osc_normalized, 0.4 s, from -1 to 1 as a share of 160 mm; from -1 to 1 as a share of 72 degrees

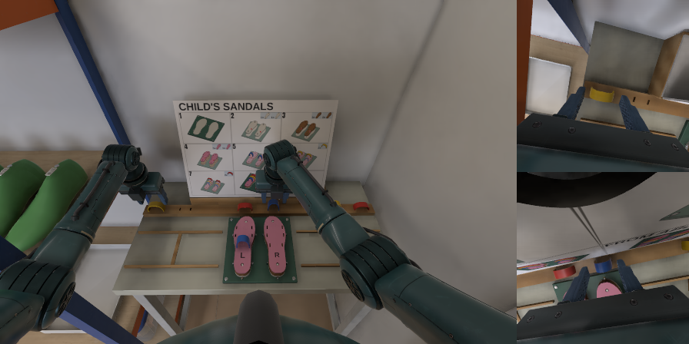R 592 -48 67, 20 0 -98, 0 -100 0, 51. L 592 323 60, 21 1 -98, 1 -100 0, 62. Base. Head 0 43. Camera 112 0 625, 73 0 -68, 0 -100 0

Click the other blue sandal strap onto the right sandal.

[0.000, 0.006, -0.094, 0.000, 0.000, 0.000, 0.08, 0.000, 0.000, 0.000, 0.000, 0.000, 0.000, -0.13, 0.000, 0.000, 0.000, 0.000, 0.000]
